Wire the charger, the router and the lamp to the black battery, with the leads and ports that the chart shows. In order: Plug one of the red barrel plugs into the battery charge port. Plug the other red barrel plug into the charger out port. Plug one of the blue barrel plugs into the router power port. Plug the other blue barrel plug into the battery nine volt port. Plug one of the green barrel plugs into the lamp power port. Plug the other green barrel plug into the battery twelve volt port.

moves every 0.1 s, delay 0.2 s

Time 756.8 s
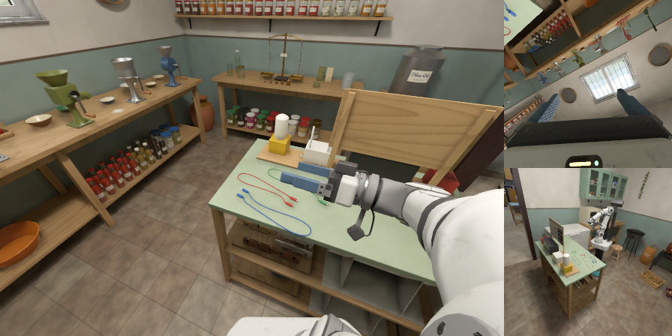C538 R519568336412507548454460421110e521518243 E501539

hold
B500500503
B500500510
B500500522
B500500536
R499500500 B500500550
B500500562
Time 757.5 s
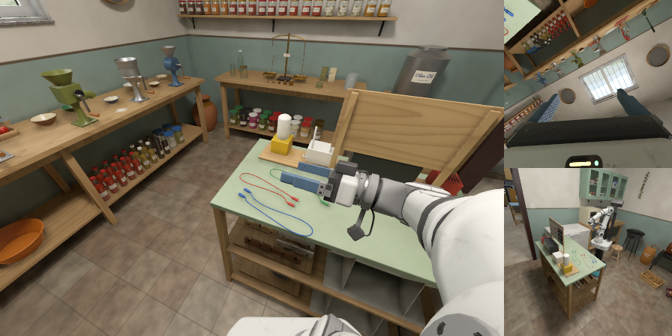C538 R519568336412507548454460421110e521518243 E501539

B501500574
B501499584
R499500500 B500499594
B500499603
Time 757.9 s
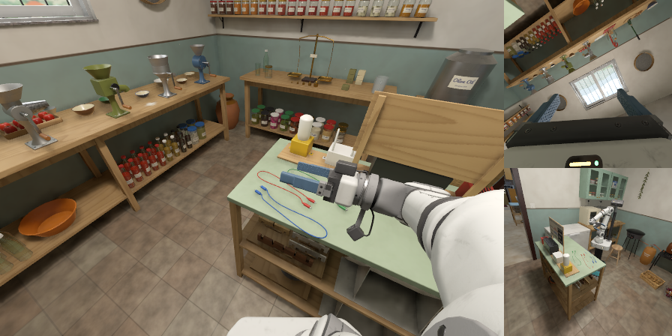C538 R519568336412507548454460421110e521518243 E501539

B501499609
B502499613
R500500501500499500500 B500497615
B501498619
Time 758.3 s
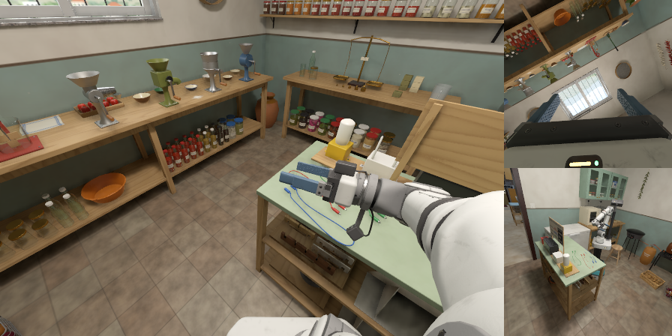C538 R519568335412507548454460421110e522518242 E501539

B502499619
B498493607
B499496597
B502499588
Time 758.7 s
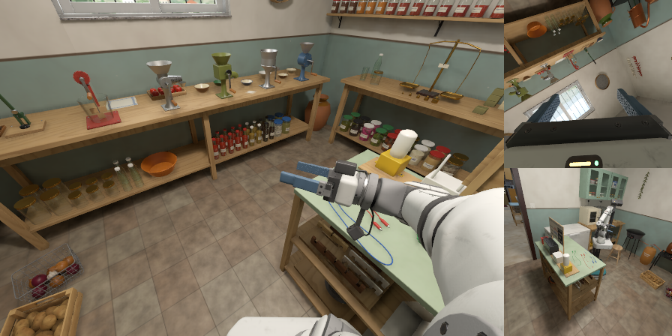C538 R518567336412506547455460420110e521518244 E501539

B501494576
R507498494 B502495570
B503497564
B501493552
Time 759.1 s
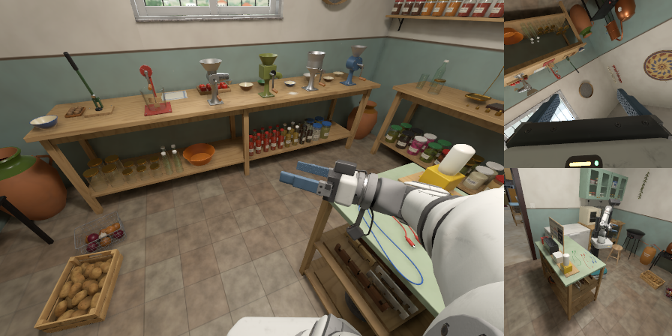C538 R518567336412506547455460420110e520518245 E500539

R506498496 B502494542
R501500501500501500500 B502495531
R497501503 B503494520
B508494515
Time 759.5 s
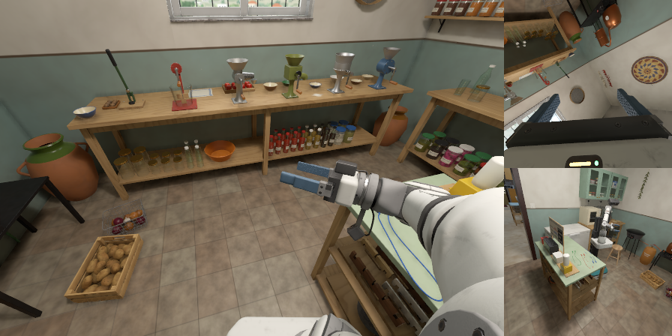C538 R519568335412507548454460421110e522517243 E501539

B515494518
B522494526
B529495536
B536496548
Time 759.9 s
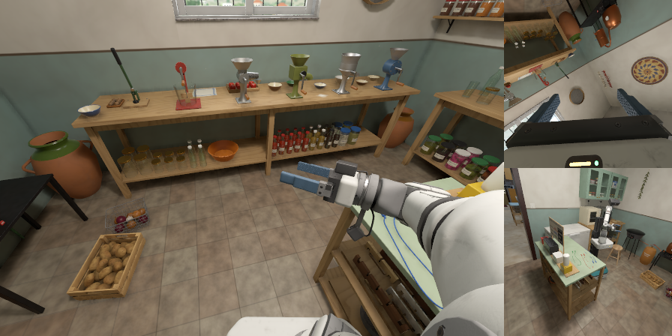C538 R519568335412507548454460421110e521518242 E501539

B543497557
B548499565
B552500570
B556502575
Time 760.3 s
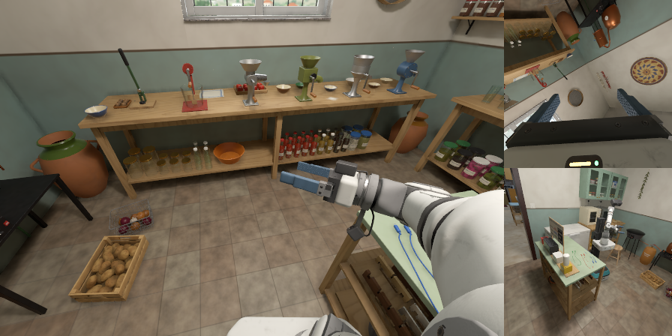C538 R519568336412507548454460421110e521518243 E501539

B558503576
B558503574
B557504572
B556506569
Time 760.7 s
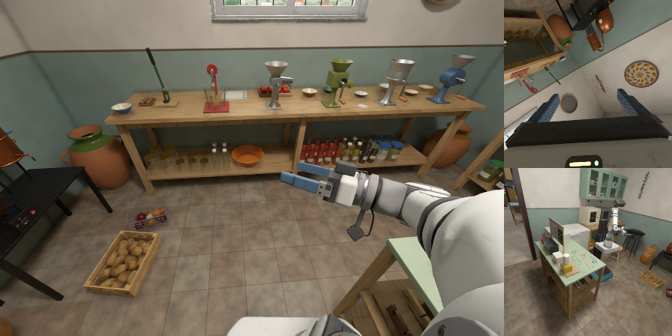C538 R519568336412507548454460421110e521518243 E501539

B553506565
R500500499 B548506559
B543507551
B537508542
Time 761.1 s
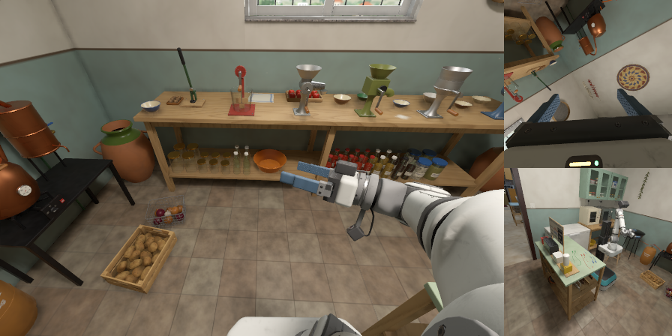C538 R519568335412507548454460421110e521518243 E501539

B531508531
B523508521
B516509506
R501500500 B507509497
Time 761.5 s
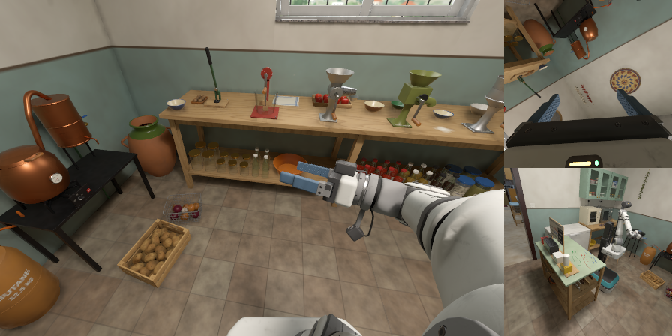C538 R519568336412507548454460421110e521518243 E501539

hold
hold
R500499499
hold
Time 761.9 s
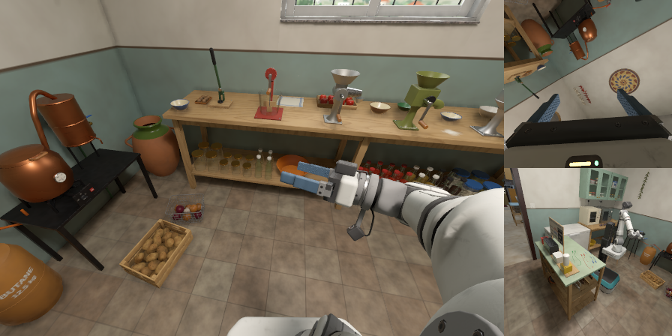C538 R519568336412507548454460421110e521518244 E501539

hold
hold
hold
B500500500
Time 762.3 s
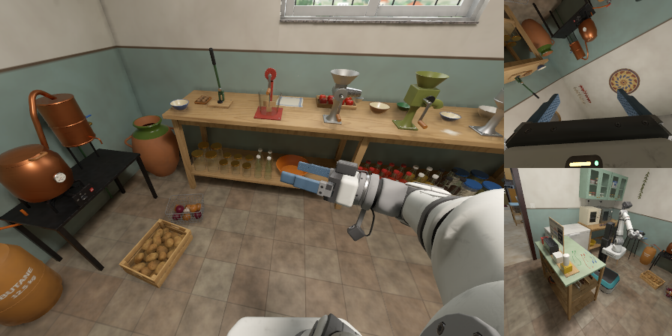C538 R519567336412507548454460421110e521518243 E501539

E490500
E469500
E438501
E406501
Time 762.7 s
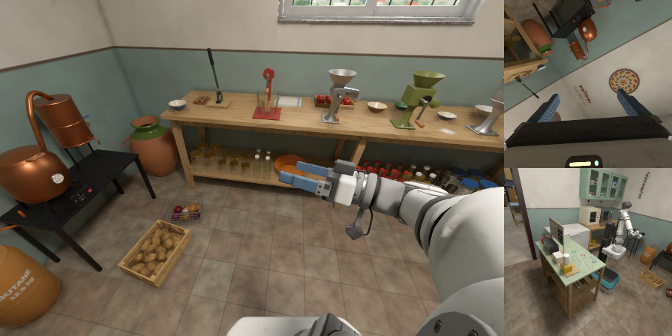C538 R515567336411507544457460419110e521518244 E498539

E378502
E359502
E349502
E350502
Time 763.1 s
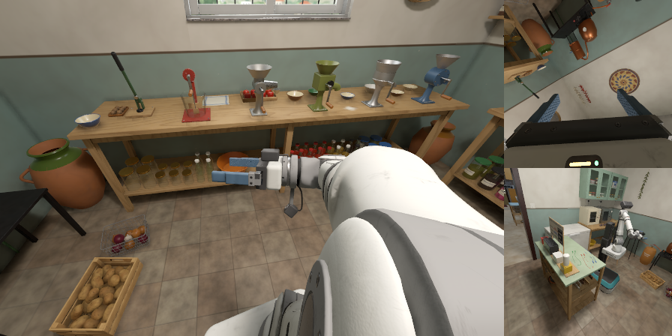C538 R464567331400507499499460408110e512517252 E471539

E361502
E383502
E412501
E447501
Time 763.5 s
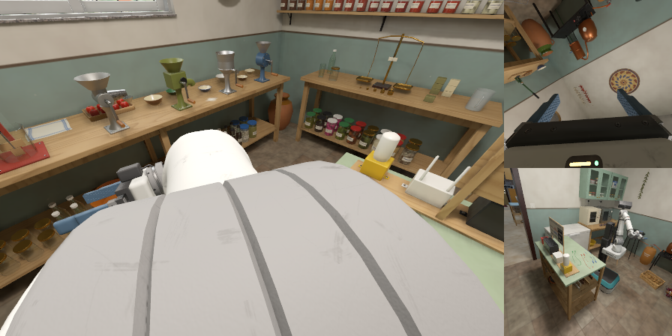C539 R412567292419507441552460424110e496517255 E436540

hold
hold
hold
hold
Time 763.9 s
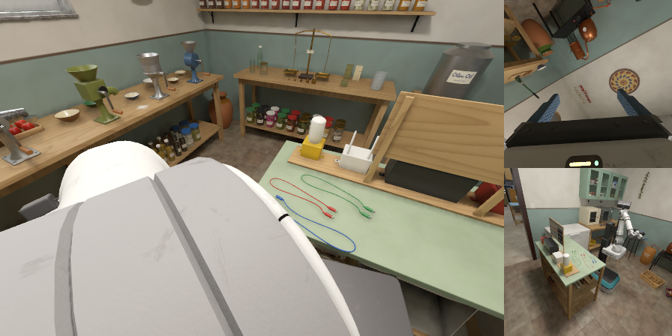C539 R402567275431507427565460435110e492517254 E425540

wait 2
R501507506501500496500
R502515513502501491493
R504522521502502486500
R507527525503502483489
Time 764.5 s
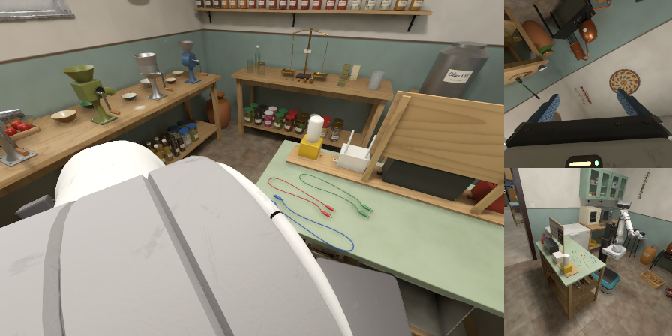C539 R402569277432510427563458435110e490517255 E425540

R509529528503502482500
R512529529503502481496
R515529530503503481500
R519529530503503481495
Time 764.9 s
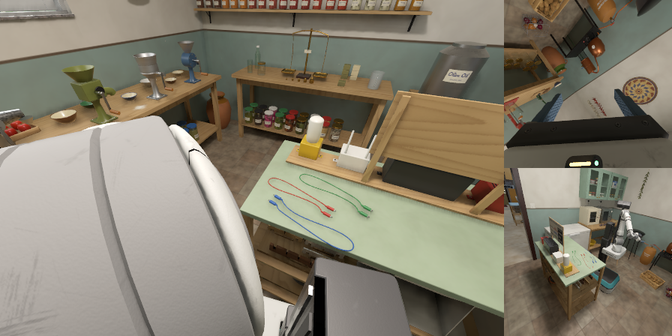C539 R405581287435530430550447431095e483515261 E425540

R522528531503503481500
R524528531503503481495
R527527531503503481500
R530526532503504480496
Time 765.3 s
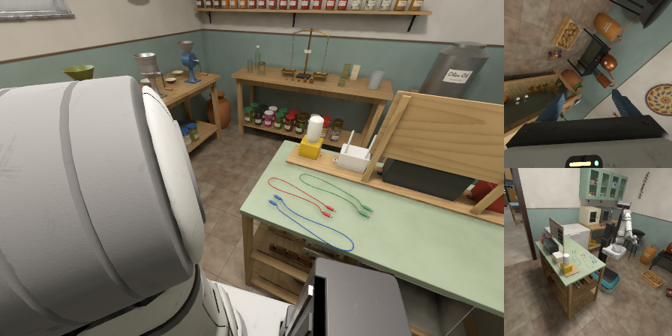C539 R414593301444550434530439427086e478514269 E425540

R533525532503504480500
R536524531503504481495
R539523530502503481500
R541522530503503481496
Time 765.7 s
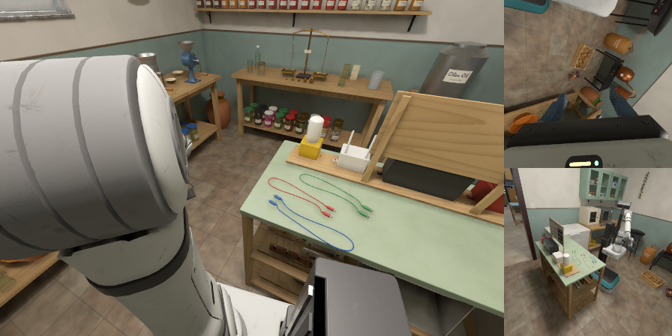C539 R427605315457567440508436423077e475514277 E425540

R544521530503504480500
R547519529503504480495
R549517529503504481500
R550516527503503481496
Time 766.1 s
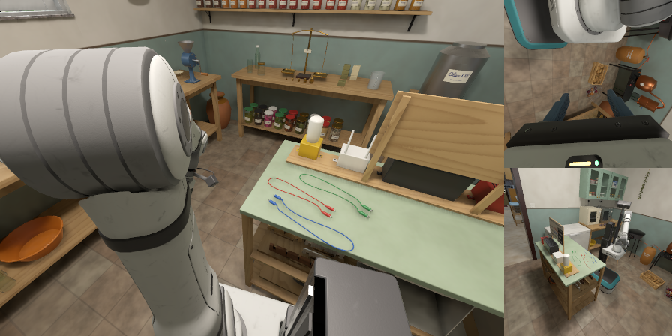C539 R445614328475579444486440421068e474515287 E425540

R551515525503503482500
R552513524502503482495
R553511523502503482500
R554510522503502482496
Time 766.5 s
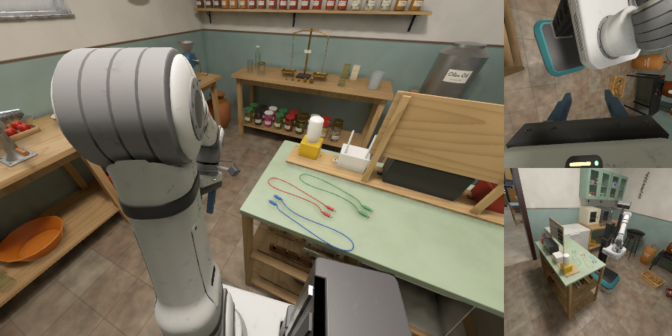C539 R467621340494585448467449420059e475516297 E425540

R555509520503502483500
R555508519503502483495
R556507517502502483500
R556505516502501484496
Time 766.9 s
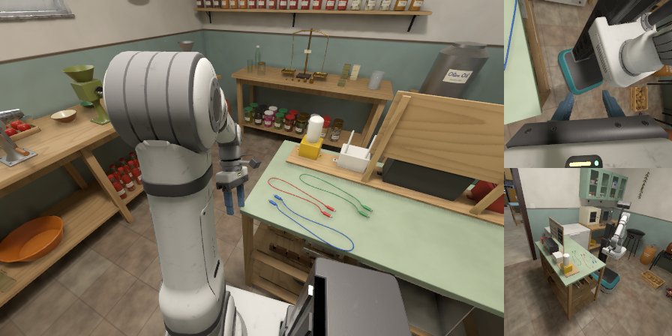C539 R491625350513586451452463420050e478519305 E425540

R557504515502501484500
R557504514503501484495
R557503512503500484500
R557502511502500484496
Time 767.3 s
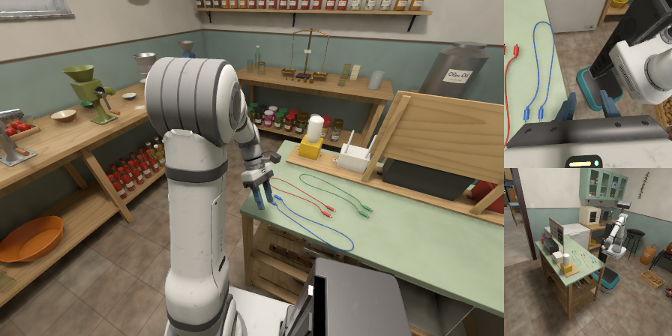C539 R515628358532583454443478421041e484522313 E425540

R556501510502500485500
R552501508502499486500
R542500506501499489500
R529499504501499492500
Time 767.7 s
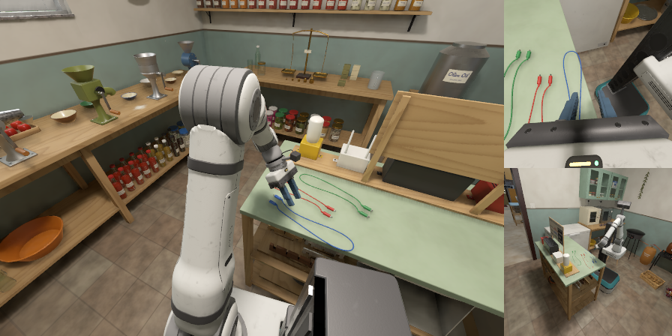C539 R540629362549575456440493421036e490526320 E425540

R515499502
R504500500500499498497
R500500500500500499497
R499500500500500500500
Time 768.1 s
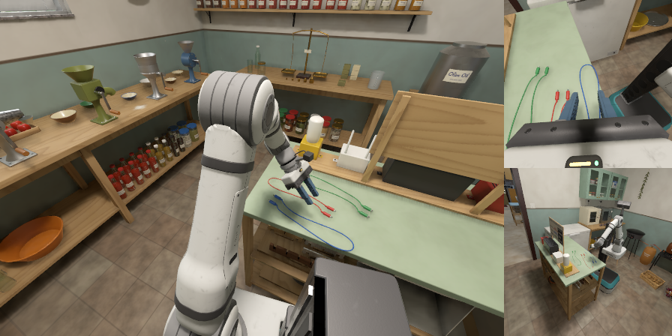C539 R550629364556571458440500420036e493528322 E425540

hold
hold
hold
R504505506
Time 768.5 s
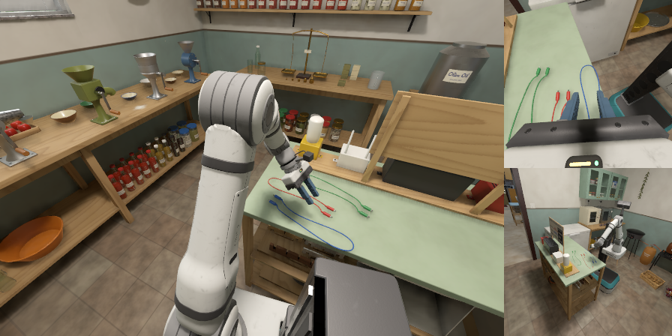C539 R550629364557571458440500420033e493528322 E425540

R509512511
R513518517
R516520519500499500500
R517521520
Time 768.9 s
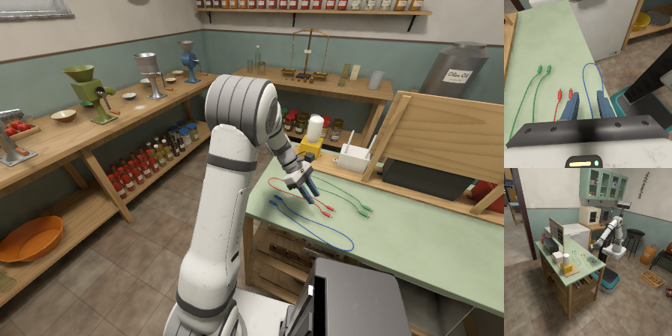C539 R553634369557571458440500420033e496531327 E425540

R516521520
R513517516
R509512511501499500500
R504506506
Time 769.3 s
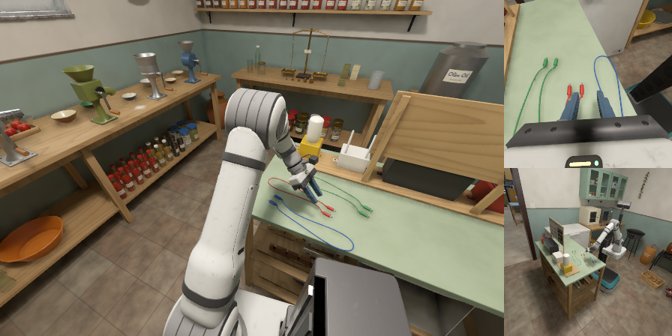C539 R560642377557571458441499419033e501540336 E425540

R501502502
hold
hold
R506507496
R512516492
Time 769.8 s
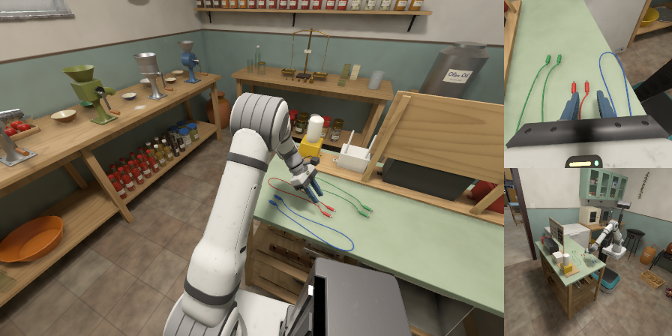C539 R561644378557571459441500419033e502541337 E425540

R516523490499501500500
R517524490
R515522491500501499500
R512518492
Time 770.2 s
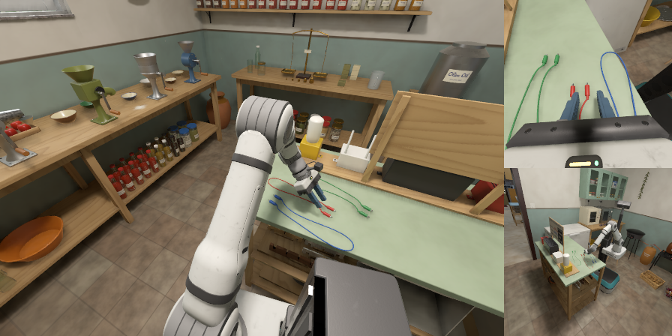C539 R566651375557571458441499419033e507545340 E425540

R507514495
R504511497
R503509498
R502508498
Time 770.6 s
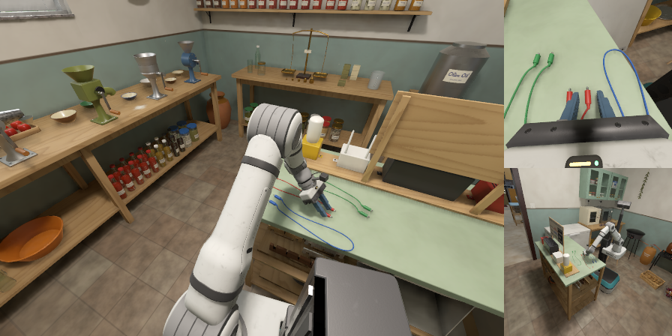C539 R571659372557570457440500420033e510549342 E425540

R501505499
R501504499500500501467
hold
hold
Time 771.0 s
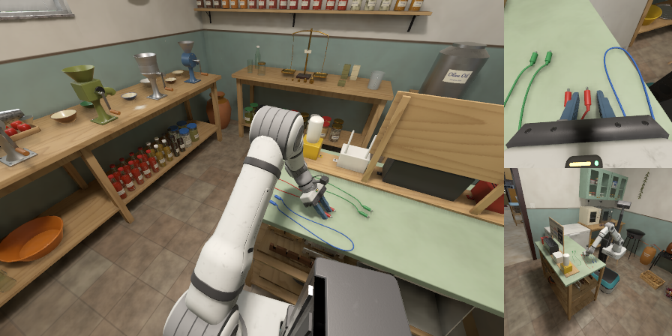C539 R572661372557570457440500420033e511549342 E425540

hold
hold
R504504503
hold
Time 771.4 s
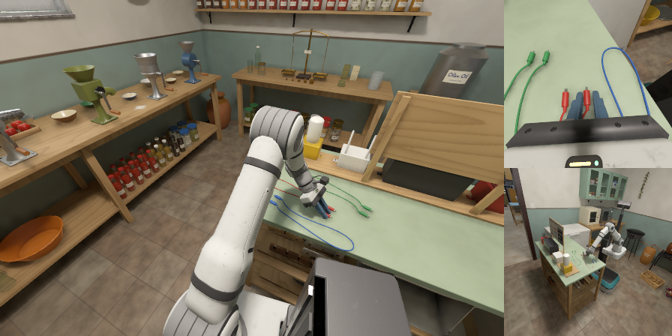C539 R572661372556570457440499420012e511549342 E425540

hold
R502492501503500499500
R502478502504499498500
R501461500504498499500
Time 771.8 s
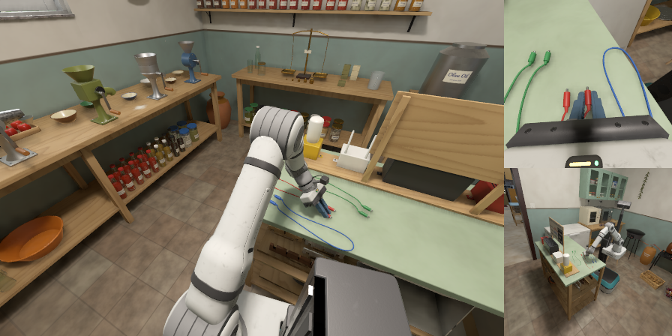C539 R572661372556570457440499420012e511548341 E425540

R500450500502496501500
R500446500500494503500
R500445501499492504500
R500446501500492505500
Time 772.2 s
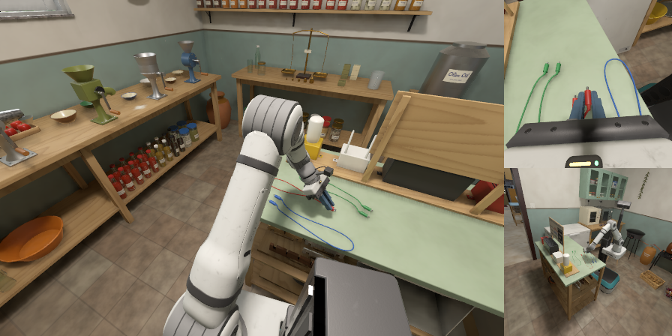C539 R572643372558572463444503417012e505537330 E425540

R500446501500492504500
R501446501500491504500
R501445501500491503500
R501445501501490503500
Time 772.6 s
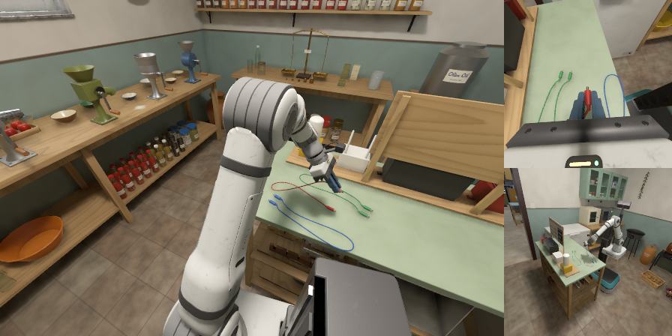C539 R572619373558576471455500411012e499527317 E425540

R501446502502490503500
R502446502502490502500
R502446502501489501500
R502445502501489501500
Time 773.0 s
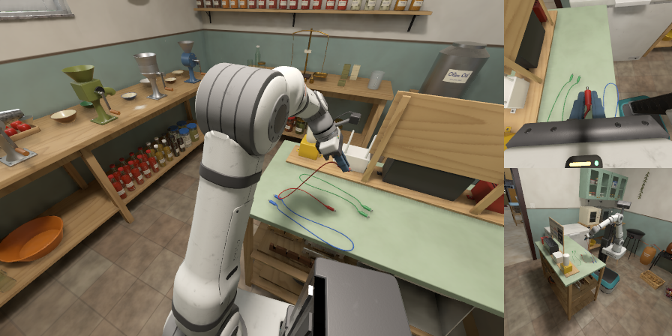C539 R573595374557580481469500405012e494521306 E425540

R502445502502489500500
R502446502502488500500
R502446502502487499500
R503445502502487498500
